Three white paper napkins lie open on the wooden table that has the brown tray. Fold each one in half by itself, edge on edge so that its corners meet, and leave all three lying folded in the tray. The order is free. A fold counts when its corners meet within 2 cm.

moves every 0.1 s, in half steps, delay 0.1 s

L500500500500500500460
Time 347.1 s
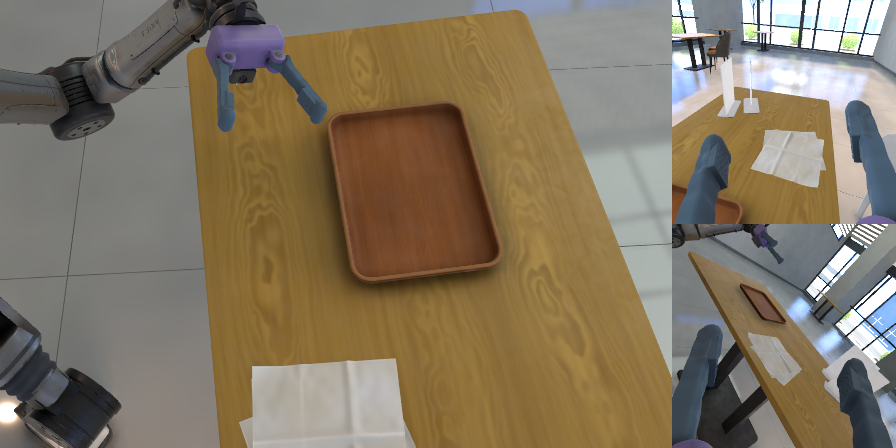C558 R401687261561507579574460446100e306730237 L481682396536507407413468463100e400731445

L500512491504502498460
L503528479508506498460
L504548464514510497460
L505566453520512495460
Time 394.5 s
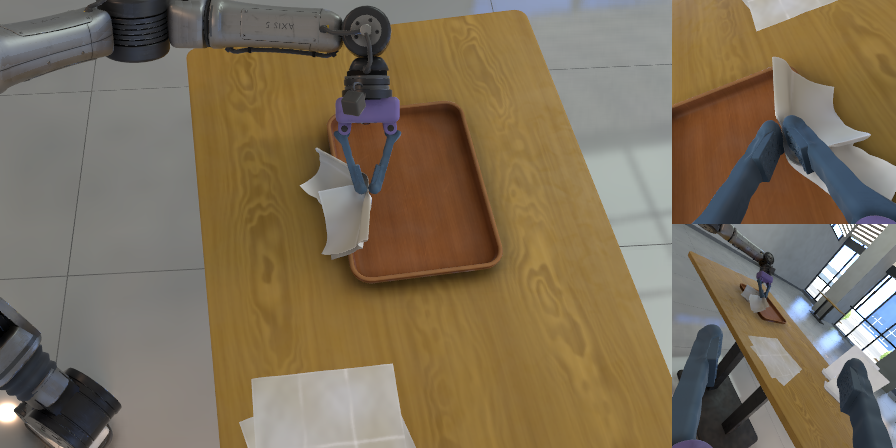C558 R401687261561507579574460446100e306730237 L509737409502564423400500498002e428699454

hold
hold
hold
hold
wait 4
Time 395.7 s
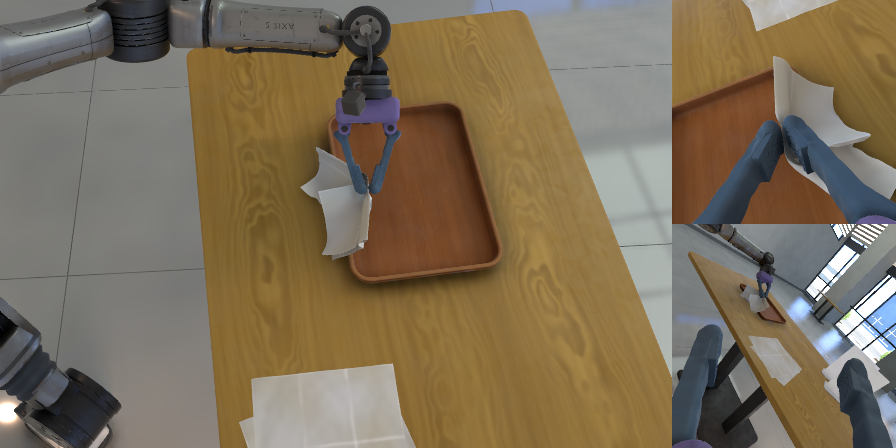C558 R401687261561507579574460446100e306730237 L509737409502564423400500498002e428699454

hold
hold
hold
hold
hold
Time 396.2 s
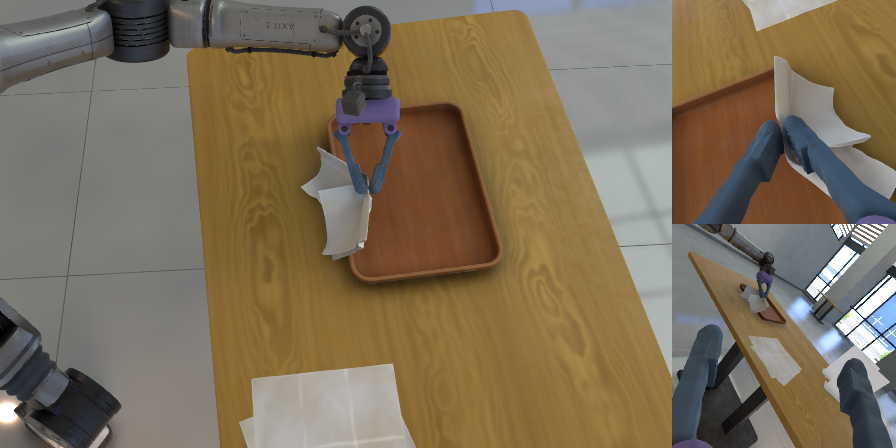C558 R401687261561507579574460446100e306730237 L509737409502564423400500498002e428699454

hold
hold
hold
hold
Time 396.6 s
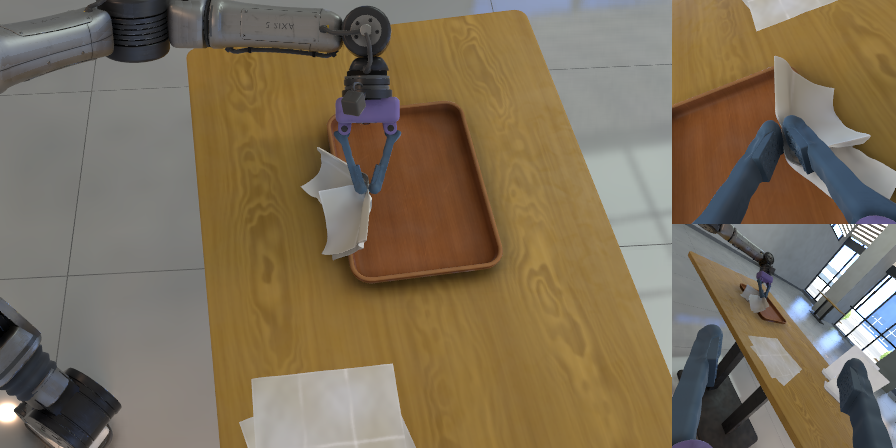C558 R401687261561507579574460446100e306730237 L509737409502564423400500498002e428699454

hold
hold
L515506504501494502500
L530512507503486501500
L538514508504484500500
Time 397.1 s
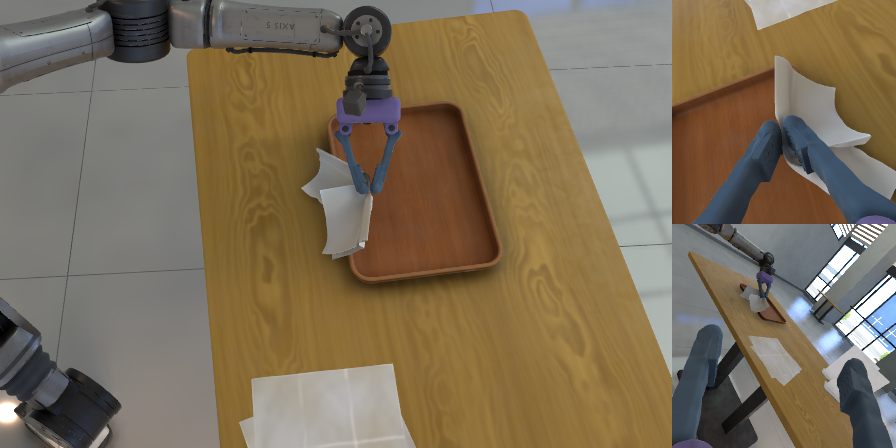C558 R401687261561507579574460446100e306730237 L510738409503564423400500496002e429699453

L538514510504484500500
L540514509503482501500
L540518509503482501500
L539520507502482499500
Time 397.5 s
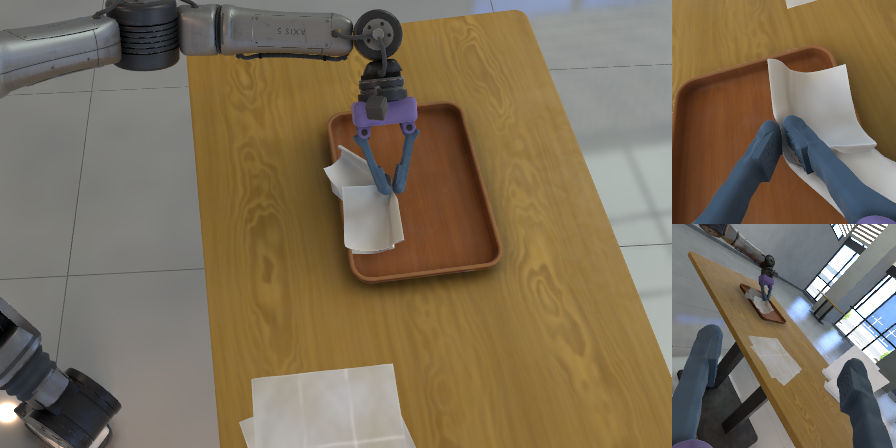C558 R401687261561507579574460446100e306730237 L520741412513566426402499482002e433700448

L537520506502484499500
L537520506502486499500
L536520504500486500500
L535520503
